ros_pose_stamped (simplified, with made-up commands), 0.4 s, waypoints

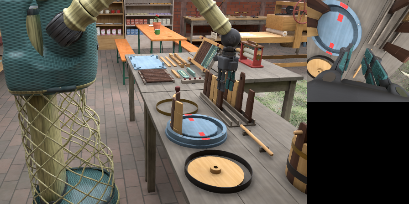R 819 -330 233, -1 0 -100, 97 24 -1, 34. Base. Camera 330 -1619 666, 10 93 -36, 99 -11 1
pose: {position: {x: 0.8190, y: -0.3298, z: 0.2328}, orientation: {x: -0.616, y: -0.787, z: 0.006, w: 0.003}}
gripper: {position: 0.0339}
base: {forward: 0.0000, left: 0.0000, turn_left: 0.000}

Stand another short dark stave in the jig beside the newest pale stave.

pose: {position: {x: 0.9753, y: -0.2747, z: 0.2299}, orientation: {x: -0.675, y: -0.737, z: 0.003, w: -0.002}}
